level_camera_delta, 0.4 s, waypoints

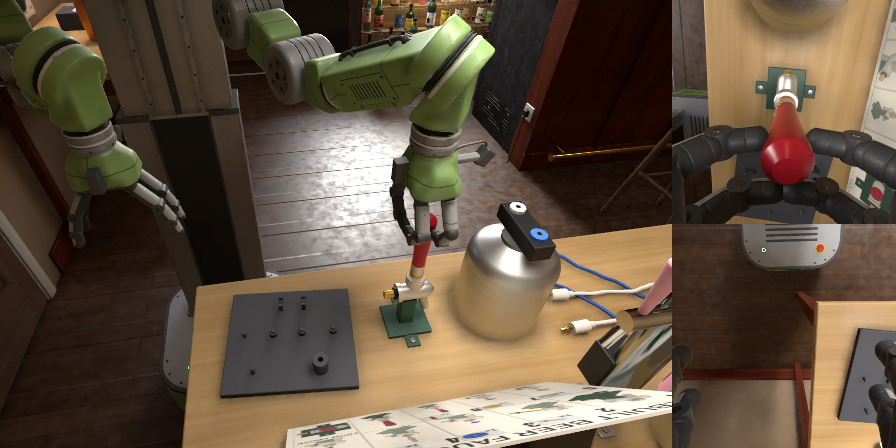R -328 447 490, 0 100 0, 98 0 20, 126, tips 18 -74 147, 18 74 147, -18 74 147, -18 -74 147. L 122 422 449, 0 100 1, 24 1 -97, 22, tips 18 21 131, 18 -17 131, -18 -7 127, -18 6 127. Base. Camera 644, 0 67 74, 100 0 0

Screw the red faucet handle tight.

R498500500500500500500 L495500500500512500485t501492496i499511495m500503498r500497498 B500500500
